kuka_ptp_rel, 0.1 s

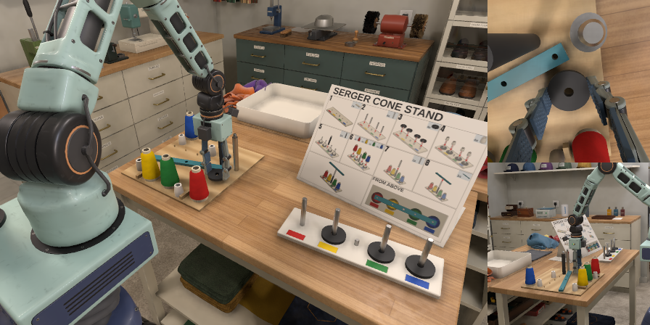R joints -25 42 -18 112 25 30 -16, 476 80 40, 0 0 -100, 10 -100 0, 53. Torso joints 408. Base. Camera -137 -479 597, 67 50 -54, 58 -81 -3

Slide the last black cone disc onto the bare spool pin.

PTP_REL {A1 0.11, A2 -2.50, A3 -1.42, A4 0.81, A5 -0.84, A6 1.71, A7 0.82}
GRIP(43.4)
